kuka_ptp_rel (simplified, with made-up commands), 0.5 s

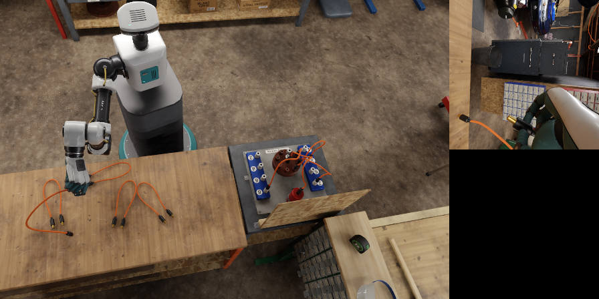R joints 68 25 101 2 -109 -48, 549 -470 1201, 21 -70 -68, 96 29 0, 2, tips 19 35 106, 18 59 108, 7 45 62, -10 42 56, -22 41 51. Torso joints 275. Base. Camera 1107 -261 2387, -36 28 -89, 45 89 10

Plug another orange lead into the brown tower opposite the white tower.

PTP_REL {A1 2.10, A2 -0.29, A3 7.36, A4 22.19, A5 1.30, A6 -0.59}
GRIP(0.0)
SET_thumb({thumb_x -1.0, thumb_y 0.0, thumb_z 1.0})
SET_index({index_x 0.1, index_y 0.0, index_z -1.0})
